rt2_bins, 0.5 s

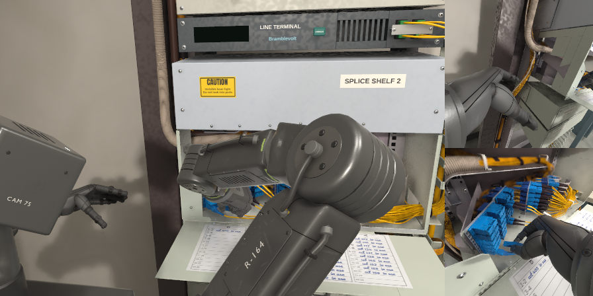R 468 -199 26, 47 34 -81, 52 -85 -6, 0, tips 14 32 104, 15 48 105, 5 38 53, -9 35 47, -18 35 43. L 466 63 10, 5 -89 -46, -95 10 -29, 81, tips 13 10 103, 18 -89 104, 3 -89 105, -11 -90 102, -24 -88 86. Camera -257 -323 397, 94 17 -30, 17 -99 -3

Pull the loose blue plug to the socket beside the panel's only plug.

0 130 130 126 124 130 140 255 128 128 128 128 128 128 128 128 128 128 128 128 128 128 128 128 128 128 128 128 128 0 128 128 128 128 128 128 128 128 128 128 128 128 128 128 128
